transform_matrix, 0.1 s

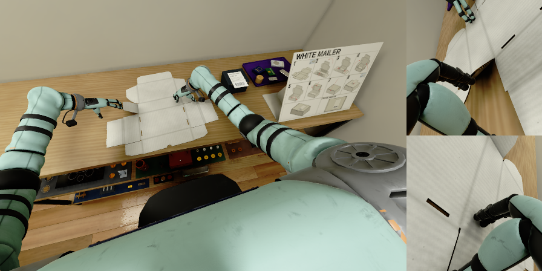R 592 -89 866, 22 -15 -96, 33 94 -7, 81, tips 13 -11 103, 17 87 105, 3 88 105. L 593 267 899, 21 -5 -98, -27 96 -11, 81, tips 13 11 103, 18 -87 105, 4 -89 105. Base. Head -17 58. Camera 86 -18 1416, 44 -16 -88, -30 -95 2
right matrix: -0.917 0.331 0.221 0.592 0.304 0.941 -0.148 -0.089 -0.257 -0.068 -0.964 0.866; gripper: 0.081; thumb: 0.013 -0.011 0.103; index: 0.017 0.087 0.105; middle: 0.003 0.088 0.105
left matrix: -0.939 -0.270 0.211 0.593 -0.287 0.957 -0.050 0.267 -0.189 -0.108 -0.976 0.899; gripper: 0.081; thumb: 0.013 0.011 0.103; index: 0.018 -0.087 0.105; middle: 0.004 -0.089 0.105
base: 0.000 0.000 0.000
head: -0.302 1.020

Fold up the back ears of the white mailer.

right matrix: -0.920 0.333 0.206 0.593 0.300 0.938 -0.174 -0.091 -0.251 -0.098 -0.963 0.858; thumb: 0.013 -0.010 0.103; index: 0.019 0.091 0.104; middle: 0.003 0.092 0.105
left matrix: -0.950 -0.234 0.207 0.596 -0.266 0.954 -0.142 0.243 -0.164 -0.190 -0.968 0.911; thumb: 0.013 0.010 0.103; index: 0.019 -0.095 0.102
